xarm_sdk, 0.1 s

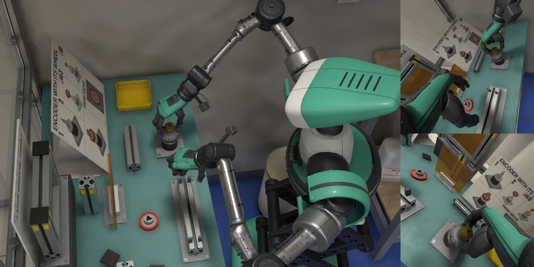R 507 -181 112, -1 -1 -100, 93 36 -1, 38, tips 15 20 124, 23 74 126, 6 73 125, -10 40 66, -21 39 59. L 439 65 204, 0 0 -100, -87 50 0, 68, tips 15 -5 124, 24 -88 126, 6 -89 126, -10 -40 66, -22 -39 60. Base. Camera 437 942 1502, -2 -62 -78, -100 -2 4
right.set_servo_cartesian([506.8, -181.3, 112.0, -179.6, 0.3, 111.0])
right.set_gripper_position(340)
right.move_thumb(14.9, 20.1, 124.4)
right.move_index(23.5, 73.9, 125.8)
right.move_middle(6.0, 73.2, 125.4)
right.move_ring(-9.5, 40.5, 65.8)
right.move_little(-21.2, 38.7, 59.5)
left.set_servo_cartesian([439.1, 64.6, 204.2, 179.8, 0.0, -119.7])
left.set_gripper_position(603)
left.move_thumb(15.2, -5.3, 124.3)
left.move_index(23.6, -88.2, 125.6)
left.move_middle(5.9, -88.5, 125.7)
left.move_ring(-9.9, -39.9, 66.3)
left.move_little(-21.5, -39.0, 59.8)
base.move(0.0, 0.0, 0.0)

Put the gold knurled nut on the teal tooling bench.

right.set_servo_cartesian([507.9, -180.8, 112.7, -180.2, 0.5, 87.0])
right.set_gripper_position(343)
right.move_thumb(15.0, 20.0, 124.4)
right.move_index(23.5, 73.7, 125.7)
right.move_middle(6.0, 73.9, 125.4)
right.move_ring(-9.5, 40.5, 65.9)
right.move_little(-20.6, 38.8, 59.0)
left.set_servo_cartesian([439.4, 64.7, 204.0, 179.8, 0.0, -119.7])
left.set_gripper_position(607)
left.move_thumb(15.3, -4.9, 124.3)
left.move_index(23.8, -87.8, 125.6)
left.move_middle(5.9, -89.1, 125.3)
left.move_ring(-9.7, -40.0, 66.7)
left.move_little(-20.4, -39.0, 59.9)
base.move(0.0, -0.1, 0.0)
